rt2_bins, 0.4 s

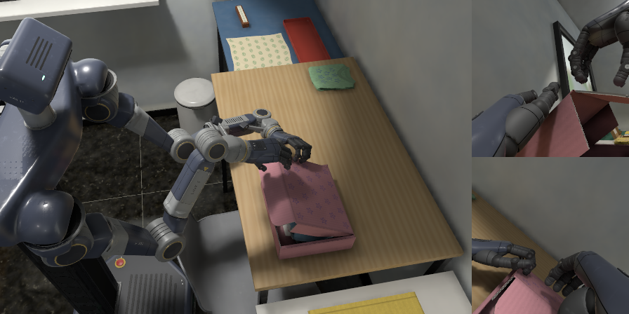R 560 85 1071, 32 9 -94, 91 25 33, 43, tips 15 18 125, 21 76 126, 4 76 125, -13 76 122, -27 79 109. L 627 138 980, 14 -92 -38, -53 25 -81, 0, tips 64 -95 80, 23 -80 105, 4 -84 111, -14 -79 106, -31 -68 91. Base. Camera 445 -641 1996, 1 63 -78, 100 -3 -1

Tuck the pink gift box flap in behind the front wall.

0 130 128 113 128 128 128 140 128 128 128 128 128 128 128 128 128 128 128 128 128 128 128 128 128 128 128 128 128 255 128 128 128 128 128 128 128 128 128 128 128 128 128 128 128 128 128 128
